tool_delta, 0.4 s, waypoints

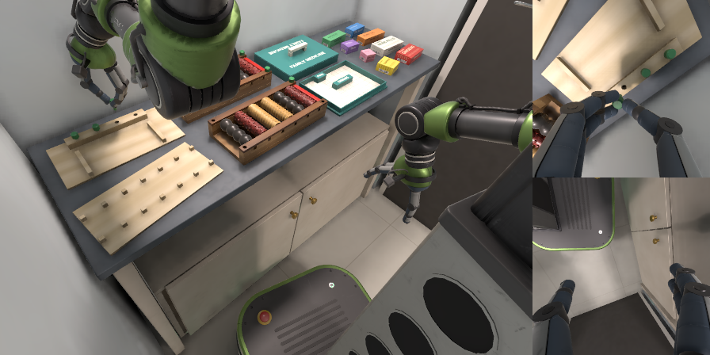R 348 625 492, -11 98 18, -50 -21 84, 126, tips 0 -75 146, 12 74 147, -12 74 147. L -352 458 628, 0 100 0, -100 0 8, 3, tips 0 9 145, 12 -11 146, -12 -11 146. Base. Camera 1350, 4 76 65, 100 -5 0

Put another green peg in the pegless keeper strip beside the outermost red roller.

R500500500i500500500m500500500 L462349476500500500497t500488494i500510496m500510496 B500500500
